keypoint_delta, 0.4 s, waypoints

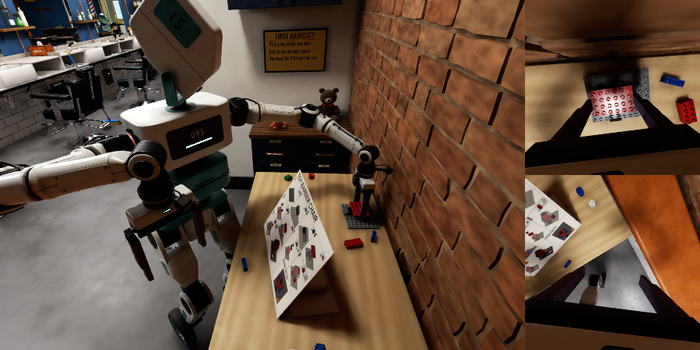R -226 501 458, 0 100 0, -72 0 -69, 128. L 385 781 957, 0 100 0, -4 0 -100, 95. Base. Camera 819, -2 53 85, 100 5 0

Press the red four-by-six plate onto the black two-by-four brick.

R500499500 L500500500499500487501500513 B500500500
